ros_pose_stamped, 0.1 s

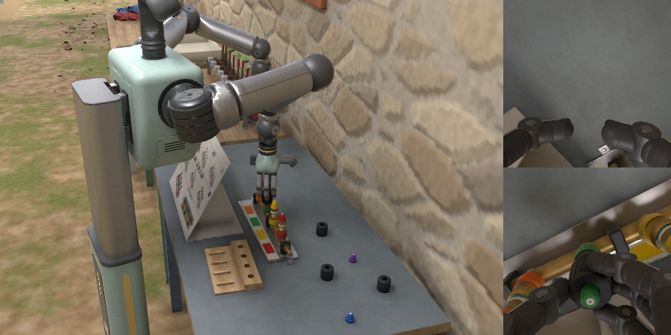R 408 13 115, 0 -1 -100, -55 -84 1, 29, tips 0 -22 144, 23 10 144, 0 25 147, -23 11 144. L 560 346 198, 1 0 -100, 63 -77 1, 20, tips 0 20 129, 23 -102 129, 0 -18 130, -23 -102 129. Base. Camera -346 -1374 1006, 40 80 -45, 89 -45 0
right_pose: {position: {x: 0.4075, y: 0.0133, z: 0.1152}, orientation: {x: 0.958, y: -0.287, z: 0.000, w: 0.007}}
right_gripper: {position: 0.0291}
right_thumb: {thumb_x: 0.0000, thumb_y: -0.0215, thumb_z: 0.1445}
right_index: {index_x: 0.0230, index_y: 0.0096, index_z: 0.1436}
right_middle: {middle_x: 0.0000, middle_y: 0.0253, middle_z: 0.1474}
right_ring: {ring_x: -0.0230, ring_y: 0.0110, ring_z: 0.1435}
left_pose: {position: {x: 0.5598, y: 0.3459, z: 0.1982}, orientation: {x: 0.942, y: 0.337, z: 0.002, w: 0.003}}
left_gripper: {position: 0.0199}
left_thumb: {thumb_x: 0.0000, thumb_y: 0.0199, thumb_z: 0.1290}
left_index: {index_x: 0.0230, index_y: -0.1023, index_z: 0.1291}
left_middle: {middle_x: 0.0000, middle_y: -0.0176, middle_z: 0.1304}
left_ring: {ring_x: -0.0230, ring_y: -0.1025, ring_z: 0.1292}
base: {forward: 0.0000, left: 0.0000, turn_left: 0.000}

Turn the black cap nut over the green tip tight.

right_pose: {position: {x: 0.4072, y: 0.0117, z: 0.1156}, orientation: {x: 0.867, y: -0.498, z: 0.003, w: 0.003}}
right_gripper: {position: 0.0142}
right_thumb: {thumb_x: 0.0000, thumb_y: -0.0035, thumb_z: 0.1375}
right_index: {index_x: 0.0230, index_y: 0.0102, index_z: 0.1437}
right_middle: {middle_x: 0.0000, middle_y: 0.0059, middle_z: 0.1415}
right_ring: {ring_x: -0.0230, ring_y: 0.0101, ring_z: 0.1435}
left_pose: {position: {x: 0.5592, y: 0.3457, z: 0.1986}, orientation: {x: 0.942, y: 0.337, z: 0.003, w: 0.002}}
left_gripper: {position: 0.0202}
left_thumb: {thumb_x: 0.0000, thumb_y: 0.0200, thumb_z: 0.1291}
left_index: {index_x: 0.0230, index_y: -0.1025, index_z: 0.1288}
left_middle: {middle_x: 0.0000, middle_y: -0.0178, middle_z: 0.1303}
left_ring: {ring_x: -0.0230, ring_y: -0.1024, ring_z: 0.1293}
